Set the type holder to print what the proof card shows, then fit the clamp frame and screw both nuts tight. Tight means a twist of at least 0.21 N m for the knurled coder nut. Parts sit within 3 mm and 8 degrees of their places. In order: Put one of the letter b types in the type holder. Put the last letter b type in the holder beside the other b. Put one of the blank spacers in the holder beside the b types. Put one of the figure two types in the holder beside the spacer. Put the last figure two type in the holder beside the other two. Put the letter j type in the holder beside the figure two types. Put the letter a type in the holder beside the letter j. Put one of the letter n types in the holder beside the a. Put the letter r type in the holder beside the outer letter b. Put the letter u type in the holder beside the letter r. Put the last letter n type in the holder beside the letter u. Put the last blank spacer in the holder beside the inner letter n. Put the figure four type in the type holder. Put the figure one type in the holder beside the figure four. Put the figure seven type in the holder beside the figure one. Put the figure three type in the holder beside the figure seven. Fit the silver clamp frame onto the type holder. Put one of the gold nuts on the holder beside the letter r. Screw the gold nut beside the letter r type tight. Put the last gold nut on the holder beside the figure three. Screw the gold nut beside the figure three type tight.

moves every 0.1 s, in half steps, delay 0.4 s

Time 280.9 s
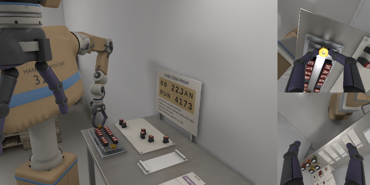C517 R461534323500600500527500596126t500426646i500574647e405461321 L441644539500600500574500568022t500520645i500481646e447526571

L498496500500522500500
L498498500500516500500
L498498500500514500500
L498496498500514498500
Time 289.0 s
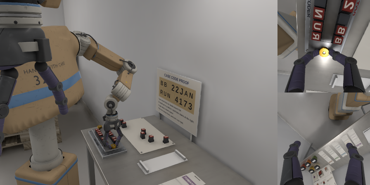C517 R461535323500600500527500596126t500426646i500574647e405461321 L468644484500600500578500563022t500521645i500482646e483554532

L498498500500516500500
L498496500500514500500
L498498500500514500500
L498498500500514500500
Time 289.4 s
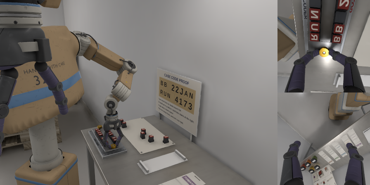C517 R461535323500600500527500596126t500426646i500574647e405461321 L468644484500600500584500554022t500521645i500482646e484554532

L498496500500514500500
L498498500500496500500
hold
hold
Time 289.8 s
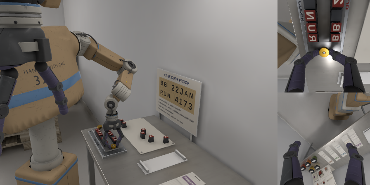C517 R461535323500600500527500596126t500426646i500574647e405461321 L468644484500600500589500546022t500521645i500482646e484554531

hold
hold
Lt500485495i500521491
Lt500500501i500501500
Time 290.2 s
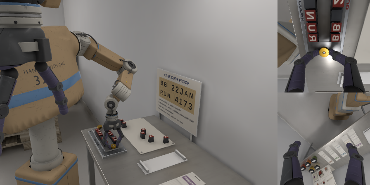C517 R461535323500600500527500596126t500426646i500574647e405461321 L468644484500600500588500548023t500521646i500481646e484554531

Lt500502500i500498500
Lt500504500i500496500
Lt500510499i500489500
Lt500523500i500475500
Lt500517500i500480500
Li500488500
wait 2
